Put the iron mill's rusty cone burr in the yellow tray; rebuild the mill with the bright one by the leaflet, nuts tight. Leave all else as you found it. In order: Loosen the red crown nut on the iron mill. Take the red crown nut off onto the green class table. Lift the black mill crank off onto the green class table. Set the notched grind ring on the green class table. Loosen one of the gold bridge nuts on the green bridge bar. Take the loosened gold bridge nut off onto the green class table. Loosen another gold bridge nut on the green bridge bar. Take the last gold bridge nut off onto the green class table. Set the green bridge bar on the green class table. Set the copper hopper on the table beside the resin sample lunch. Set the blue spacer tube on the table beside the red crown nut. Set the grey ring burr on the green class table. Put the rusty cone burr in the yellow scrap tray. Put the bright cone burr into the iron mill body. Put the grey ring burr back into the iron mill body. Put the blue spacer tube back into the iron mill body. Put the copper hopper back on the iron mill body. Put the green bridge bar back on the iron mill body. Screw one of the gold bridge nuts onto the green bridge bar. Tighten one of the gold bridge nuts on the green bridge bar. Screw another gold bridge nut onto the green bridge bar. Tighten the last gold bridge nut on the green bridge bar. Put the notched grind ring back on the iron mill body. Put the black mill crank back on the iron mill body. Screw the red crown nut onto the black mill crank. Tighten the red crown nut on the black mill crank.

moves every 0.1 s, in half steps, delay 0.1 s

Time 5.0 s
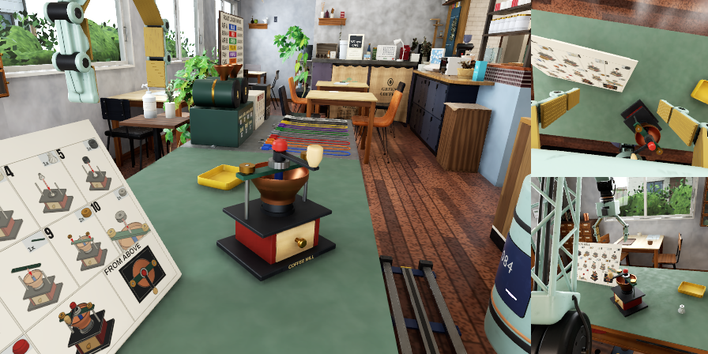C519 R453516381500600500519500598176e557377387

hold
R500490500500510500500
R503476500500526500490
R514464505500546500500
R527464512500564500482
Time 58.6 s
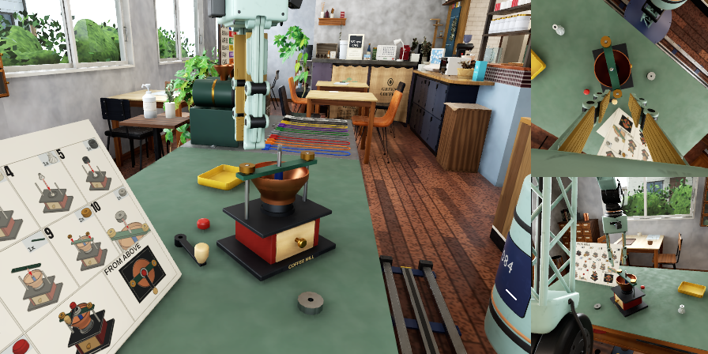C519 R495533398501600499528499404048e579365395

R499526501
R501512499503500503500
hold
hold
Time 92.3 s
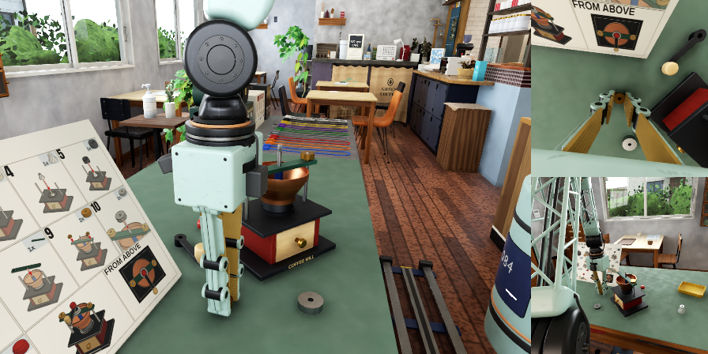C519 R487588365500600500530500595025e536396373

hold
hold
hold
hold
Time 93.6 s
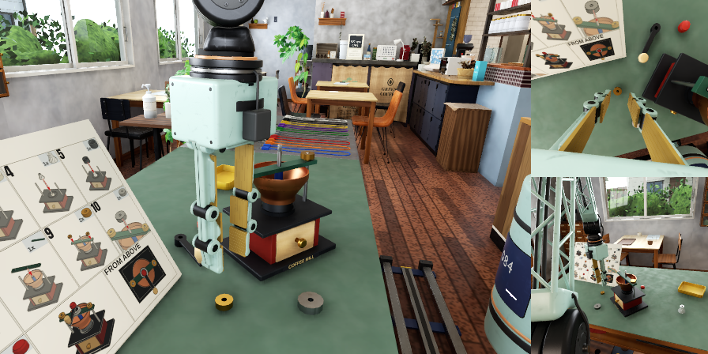C519 R489566367499600500566501575045e552381377

R532418550500578497500
R540428560500576497500
R546436571500576497500
R550442578501574496500
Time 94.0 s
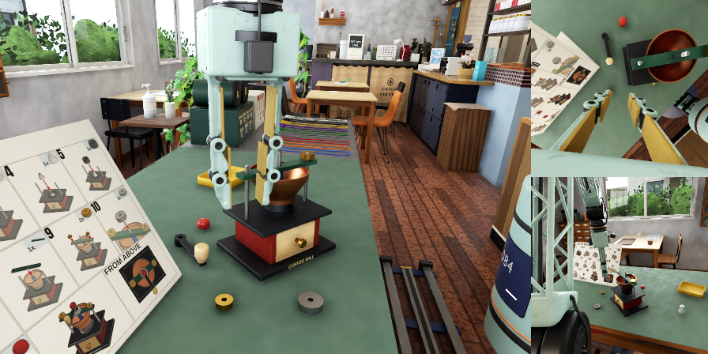C519 R495547377499600499597502526045e569370384

R554450582501572496500
R553456584503570497500
R557456585503570497500
R554454585501570496500
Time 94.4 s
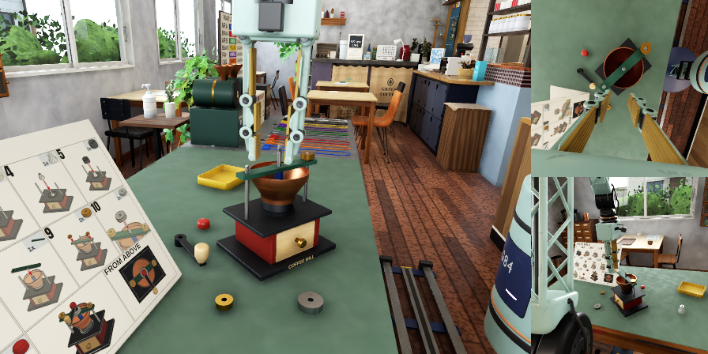C519 R507536394498600499596501471045e585362393

R554456585503570494500
R551468579503572494500
R545488568504572496500
R534518552504568496500
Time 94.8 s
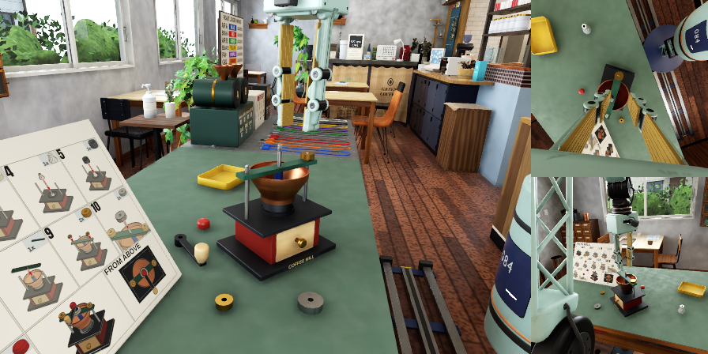C519 R518527412498600498567499426045e600357400

R519546529504562496500
R507556515504546496500
R503548506503522497500
R503528500503506500500
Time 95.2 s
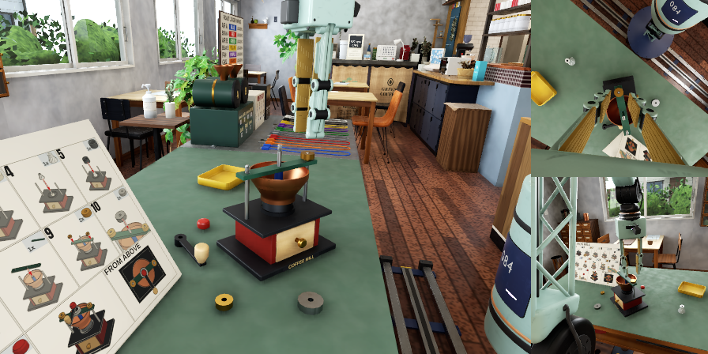C519 R523534420500600499528499404045e596358404

hold
hold
hold
hold
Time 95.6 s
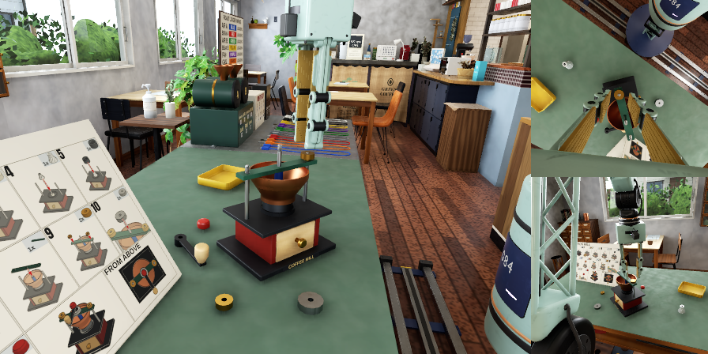C519 R523537420500600500526500403045e593359404

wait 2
R499502501
hold
R500502500
hold
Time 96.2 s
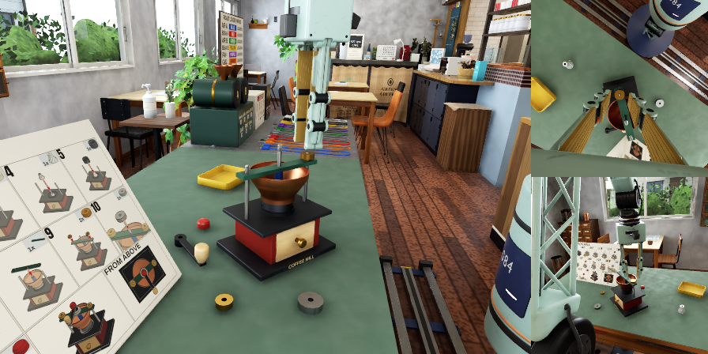C519 R523538420500600500526500403045e593359404

hold
R501514501
R501526501
R500532500
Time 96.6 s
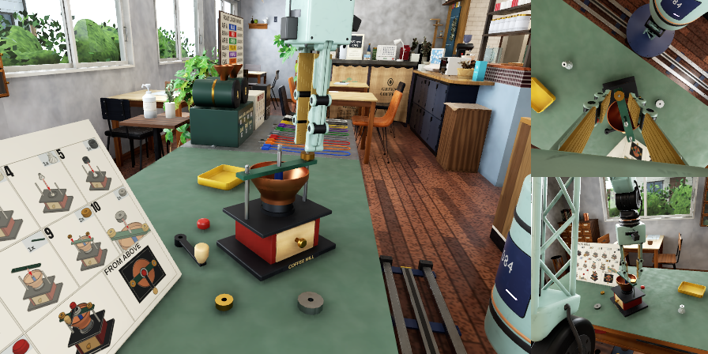C519 R523540420500600500526500403045e592359404

R500528500
R500516500
hold
hold
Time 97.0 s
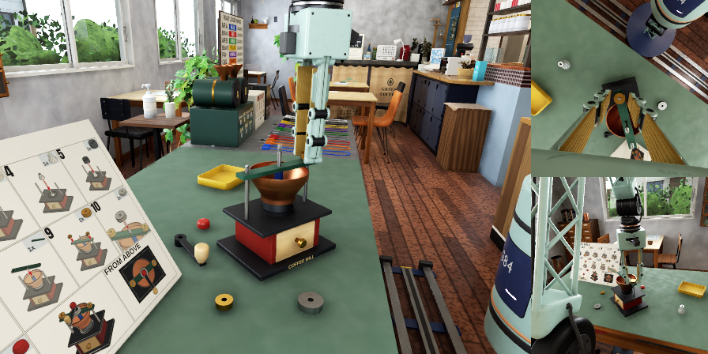C519 R523545420500600500526500403045e587362406

R500500500500500500460
R500500500500500500460
R500500500500500500460
R500500500500500500463
